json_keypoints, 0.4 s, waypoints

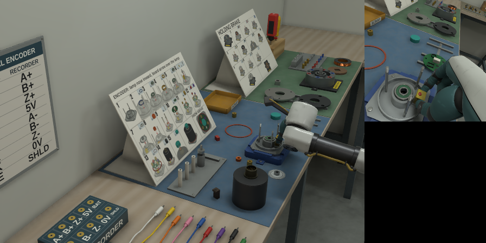R 456 -448 67, 38 -15 -91, -3 -99 15, 3, tips 14 35 124, 16 61 125, 6 45 63, -10 43 56, -22 42 51. Base. Camera 150 844 797, 40 -79 -46, -89 -46 0
{"arm": {"points": [411.0, -430.4, 176.5, 456.6, -436.9, 65.1, 456.0, -459.4, 68.5], "thumb": [14.1, 34.9, 123.6], "index": [15.8, 60.6, 124.7], "middle": [6.3, 44.8, 63.1], "ring": [-10.4, 43.1, 55.8], "little": [-22.0, 41.8, 50.9]}, "base": [0.0, 0.0, 0.000]}

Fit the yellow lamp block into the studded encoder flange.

{"arm": {"points": [407.6, -427.4, 174.8, 453.3, -435.2, 63.7, 452.7, -455.0, 66.6], "thumb": [15.3, 46.7, 119.7], "index": [17.3, 49.4, 120.6], "middle": [6.2, 44.8, 63.0], "ring": [-10.7, 43.5, 55.5], "little": [-21.4, 41.1, 51.0]}, "base": [-0.1, -0.3, 0.000]}
